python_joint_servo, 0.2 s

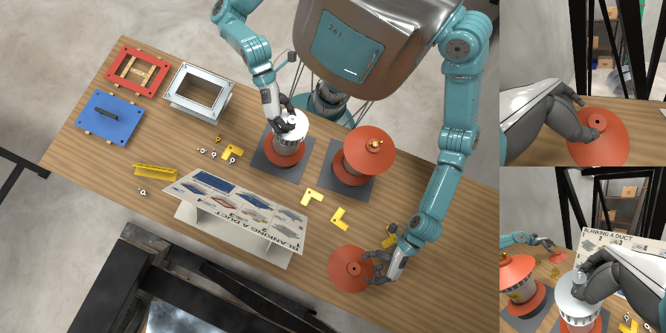R joints 35 28 -39 127 52 -73 54, 379 1 284, -25 60 -76, 93 38 -1, 22, tips 15 29 124, 21 65 124, 5 66 125. L joints 15 36 -1 71 49 -35 36, 555 444 80, 40 -48 -78, -77 -64 0, 35, tips 15 -12 124, 15 -81 125, 6 -44 75. Torso joints 404. Base. Camera 786 151 1251, -22 -16 -96, -61 80 1
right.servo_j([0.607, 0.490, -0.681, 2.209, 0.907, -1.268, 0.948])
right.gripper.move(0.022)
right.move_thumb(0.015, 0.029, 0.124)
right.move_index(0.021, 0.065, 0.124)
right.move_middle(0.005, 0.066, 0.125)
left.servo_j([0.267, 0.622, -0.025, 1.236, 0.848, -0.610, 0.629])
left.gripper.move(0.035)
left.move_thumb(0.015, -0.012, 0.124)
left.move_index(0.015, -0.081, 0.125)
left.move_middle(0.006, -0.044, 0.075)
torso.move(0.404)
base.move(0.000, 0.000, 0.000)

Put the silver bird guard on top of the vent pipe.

right.servo_j([0.595, 0.491, -0.691, 2.204, 0.892, -1.259, 0.939])
right.gripper.move(0.007)
right.move_thumb(0.016, 0.044, 0.119)
right.move_index(0.021, 0.055, 0.122)
right.move_middle(0.004, 0.061, 0.123)
left.servo_j([0.266, 0.621, -0.024, 1.238, 0.847, -0.610, 0.630])
left.move_middle(0.007, -0.044, 0.074)
